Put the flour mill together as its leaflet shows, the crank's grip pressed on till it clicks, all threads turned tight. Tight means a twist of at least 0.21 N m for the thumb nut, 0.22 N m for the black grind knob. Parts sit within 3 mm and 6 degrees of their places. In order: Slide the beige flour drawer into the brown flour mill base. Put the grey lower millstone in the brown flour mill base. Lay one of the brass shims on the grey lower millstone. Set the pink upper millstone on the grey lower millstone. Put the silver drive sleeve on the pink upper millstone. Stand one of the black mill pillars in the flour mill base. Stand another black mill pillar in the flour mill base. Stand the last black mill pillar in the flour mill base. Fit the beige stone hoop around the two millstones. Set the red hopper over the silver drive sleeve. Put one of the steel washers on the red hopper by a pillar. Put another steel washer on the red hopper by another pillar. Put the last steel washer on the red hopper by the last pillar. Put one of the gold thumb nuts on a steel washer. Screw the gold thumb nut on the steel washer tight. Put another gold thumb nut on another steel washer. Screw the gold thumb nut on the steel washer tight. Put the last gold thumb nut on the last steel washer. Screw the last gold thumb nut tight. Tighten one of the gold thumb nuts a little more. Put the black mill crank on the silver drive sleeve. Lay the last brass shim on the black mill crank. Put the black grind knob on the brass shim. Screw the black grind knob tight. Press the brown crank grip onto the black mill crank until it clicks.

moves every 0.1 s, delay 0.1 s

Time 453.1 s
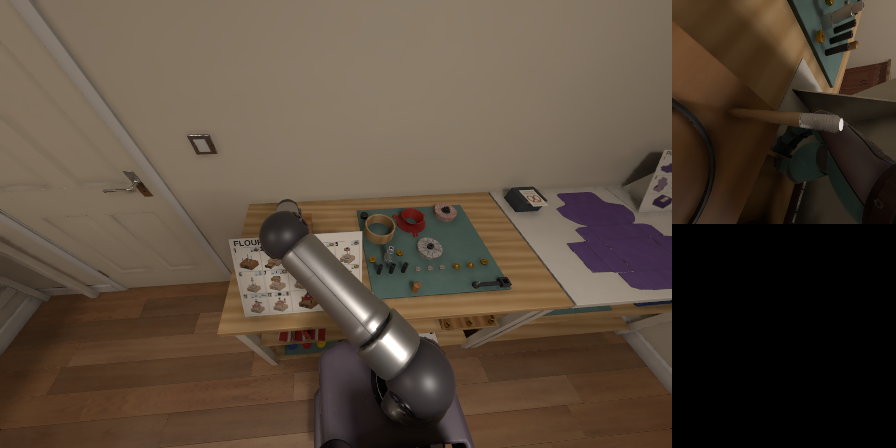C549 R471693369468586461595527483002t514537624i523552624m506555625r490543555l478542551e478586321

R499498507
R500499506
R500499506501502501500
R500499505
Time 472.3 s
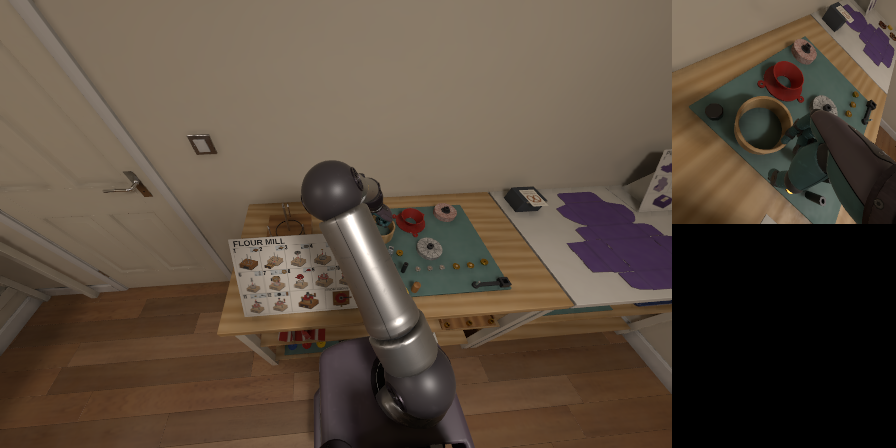C549 R542670396476597505592521533026t515518625i515574626m506544574r490540566l478539559e502559318

R571497485511488498500t500502500i499500500r500500501
R569498485511488498500t500499500i500503500m500500501r500500501
R567498486511489498500
R564498486510489498500
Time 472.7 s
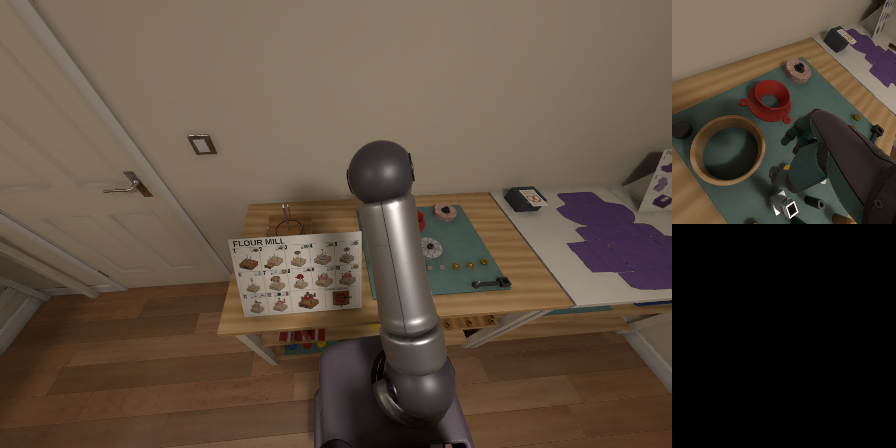C549 R564670392477596513587514547022t515521624i515573625m507543574r490540566l478539559e522551319

R562497487510490498500
R560497487510490499500
R560497488510490499500e591501470
R557497488509491499500
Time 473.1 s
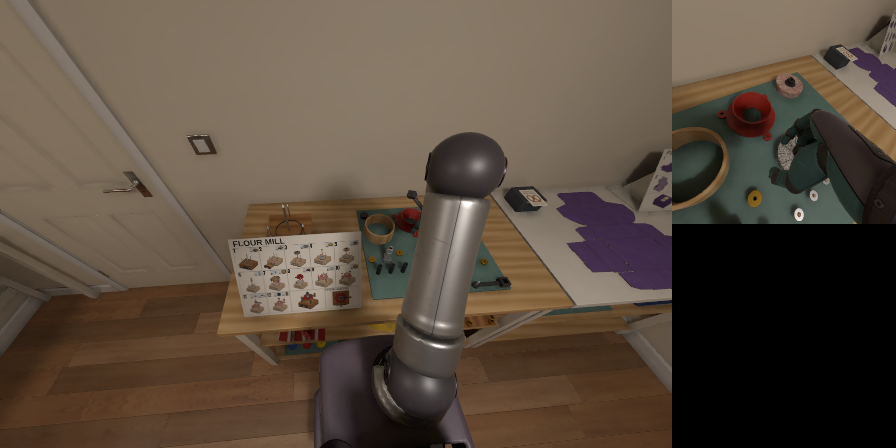C549 R584670388477595521580507559023t515520624i515573625m506543574r490540566l478539559e551547315

R547497490508492499500
R534498492506495500500
R520498495504497500500
hold
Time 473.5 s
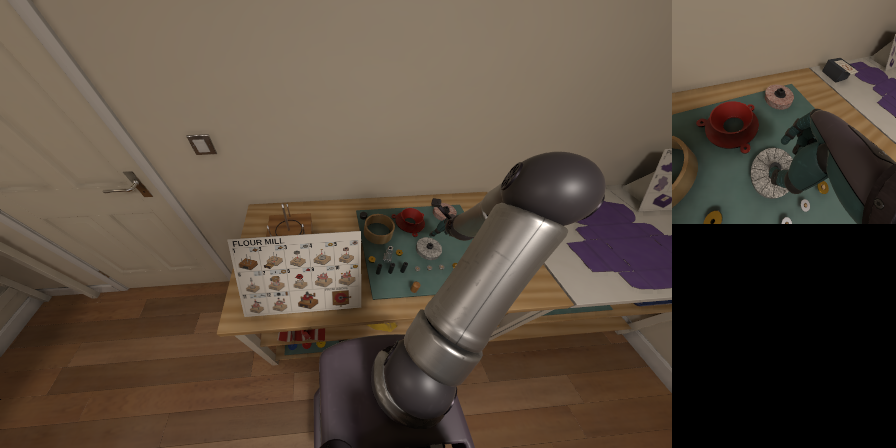C549 R601669385475593527574500567023t515520624i515573625m506543574r490540566l478539559e576550304

hold
hold
hold
hold
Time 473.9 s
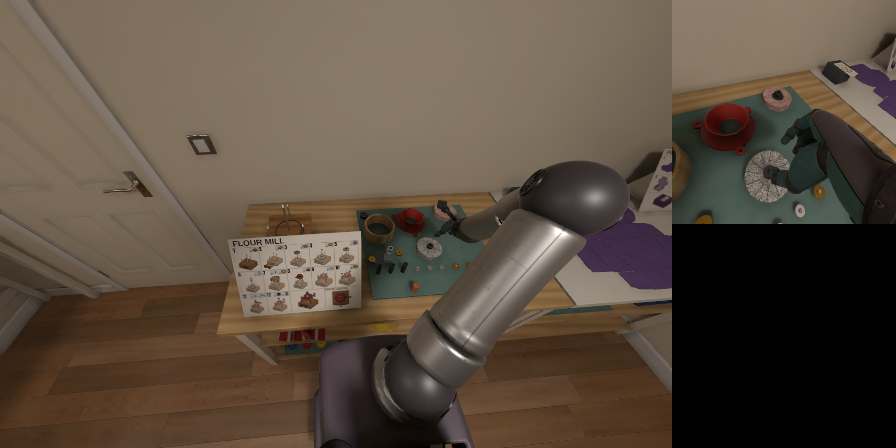C549 R602669385475593528574500567023t515520624i515573625m506543574r490540566l478539559e578550303

hold
R499499498
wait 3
R499501499
R499506499e499506501
R499515499e499515501
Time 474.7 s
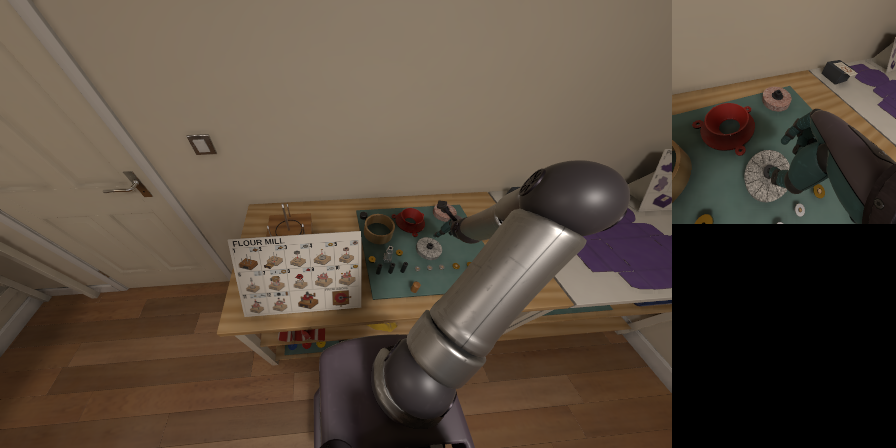C549 R602669385475593528574500567023t515520624i515573625m506543574r490540566l478539559e578550303

R499524499e500524502
R499531499e501529503
R500532499e501530503
R500530498e500529502
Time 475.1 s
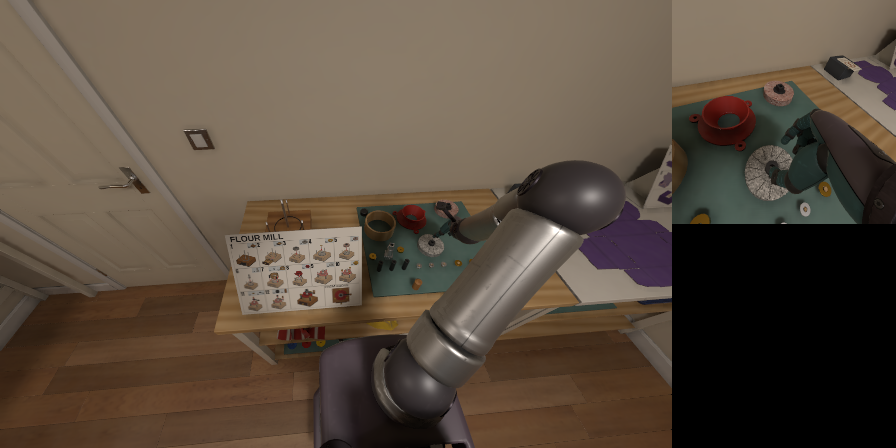C549 R600669384475593528574500567023t515520624i515573625m506543574r490540566l478539559e576548302

R500526498e500527500
R500520498e499524496
R500512499e499516496
Re499509497
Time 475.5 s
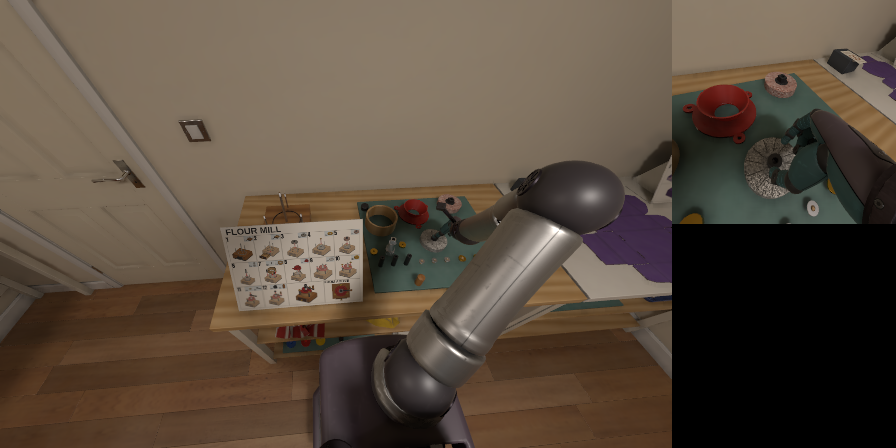C550 R602671387475593528573500568023t515520624i515573625m506543574r490540566l478539559e578551306

hold
hold
hold
R499506500
R498511500
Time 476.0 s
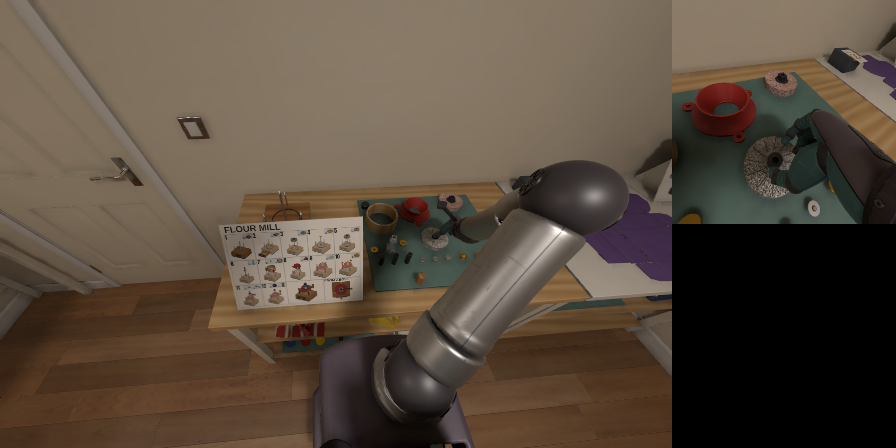C549 R602670386475593528574500568023t515520624i515573625m506543574r490540566l478539559e578551304

R498516501
R499517500
R499515500
R500511499
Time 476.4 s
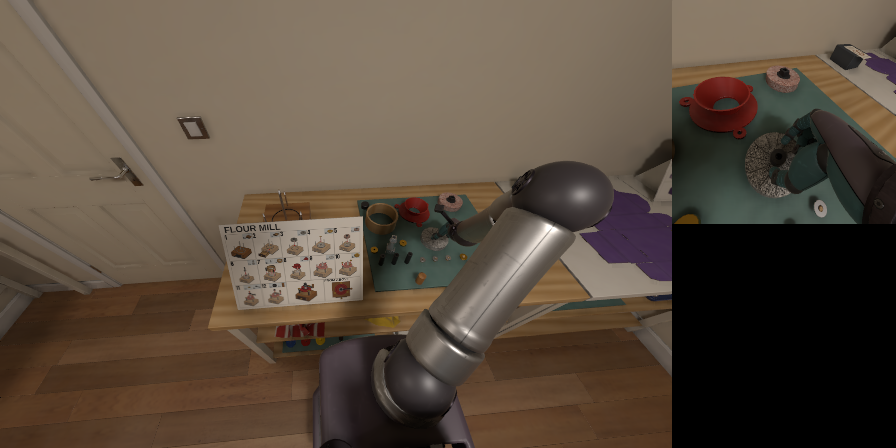C549 R602675386475593528574500568023t515520624i515573625m506543574r490540566l478539559e579554308

R500507499
R500503499
hold
hold
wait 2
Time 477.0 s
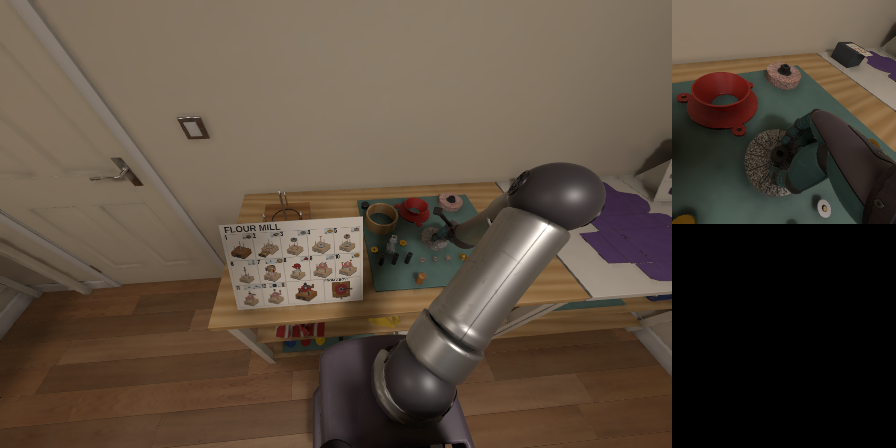C549 R602677386475593528574500568023t515520624i515573625m506543574r490540566l478539559e579555309

hold
R499500500
Rt500500501
hold
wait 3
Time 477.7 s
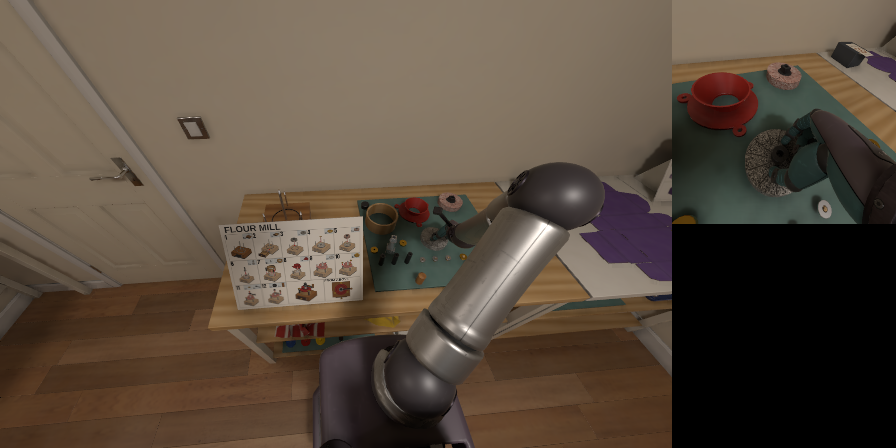C549 R602677386475593528574500568023t515521625i515573625m506543574r490540566l478539559e579555309

R500501498
R500501497500499500500t499506500i499496501
hold
Rt499506499i500496500
Rt499507499i501493499
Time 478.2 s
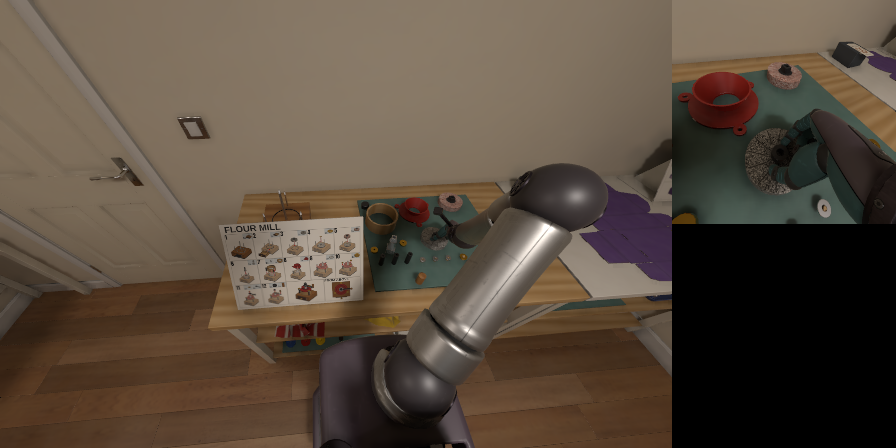C549 R602677386474593528573500568018t516524625i515571626m506543574r490540566l478539559e580555308

R500501499t499506499i500492499
Ri500499500
Rt499504500
Rt499500500i500498500
Rt500507498i501490498m500500499r500500498
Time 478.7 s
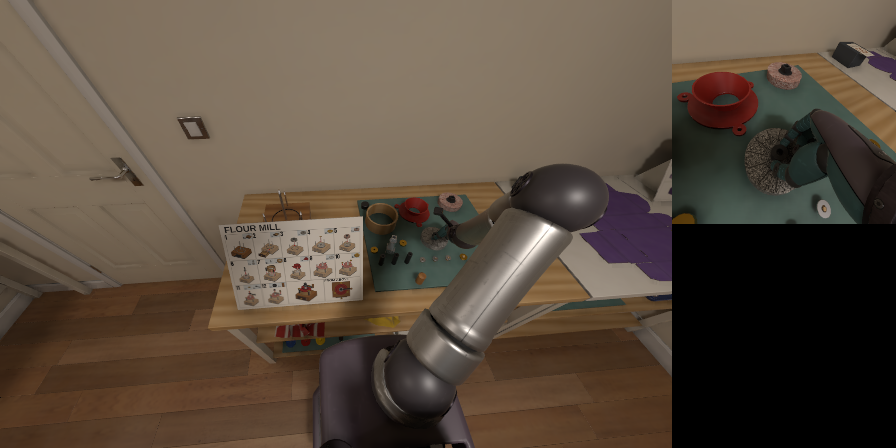C549 R602677386474593528573500568010t516530624i515567626m506543574r490540566l478539559e580555308

Rt500514495i502481495m500500497r500500497l501500497
Rt501520493i503477492
R499497498i503479493m500500497r500500497
R500493498t502520493i504479493m500500497r500500497l501500498
R500489499t501517495i503482495m500500497l500500498
R500487500t502515496i502485496m500500497r500500497l500500498
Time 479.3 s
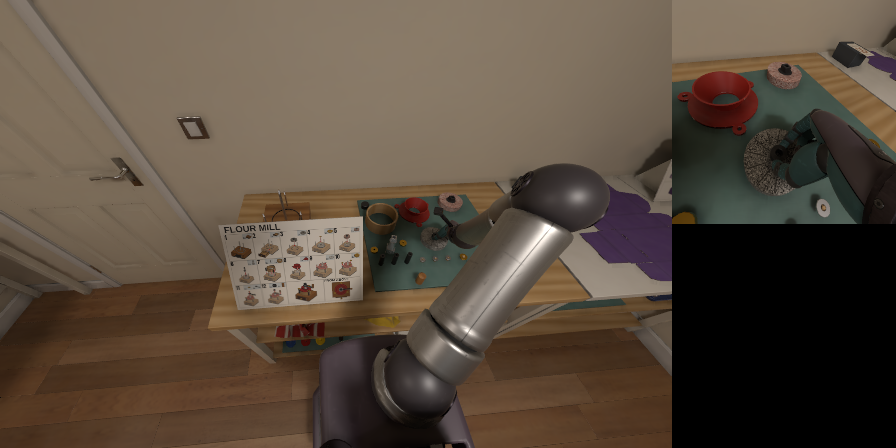C549 R602677386474593527573500568008t515531624i516564625m506543570r490540562l479539556e580555308

R499489500t503516495i502485495m500500497r500500497l500500498
Rt502512496i502488496m500500497l500501498
Rt501508497i501492497m500500497r500501498l500501498
R500499499t501509497i501491497m500500497
